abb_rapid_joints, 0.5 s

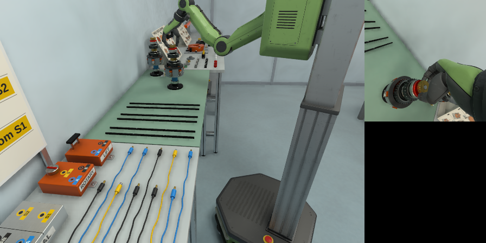R joints 53 -7 83 -103 -35, 664 -102 1054, 7 -27 -96, 82 56 -10, 29, tips 15 24 124, 24 70 125, 5 68 125, -10 41 61. Torso joints 706. Base. Camera -124 899 1303, 51 -69 -51, -82 -58 -4
MoveAbsJ [53.1,-7.3,83.4,-102.6,-35.4], vmax, fine, tool0;
g_MoveTo 29.5;
Set_thumb [15.4,24.4,124.4];
Set_index [23.5,70.0,124.7];
Set_middle [5.3,67.7,125.1];
Set_ring [-9.8,40.5,60.5];
Set_torso [705.9];
Set_base [0.0,0.0,0.0];

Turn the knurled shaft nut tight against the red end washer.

MoveAbsJ [54.8,-6.4,80.2,-103.5,-24.2], vmax, fine, tool0;
g_MoveTo 14.5;
Set_thumb [18.4,56.1,112.4];
Set_index [22.4,57.1,121.7];
Set_middle [5.3,53.7,119.1];
Set_ring [-9.8,41.6,56.5];
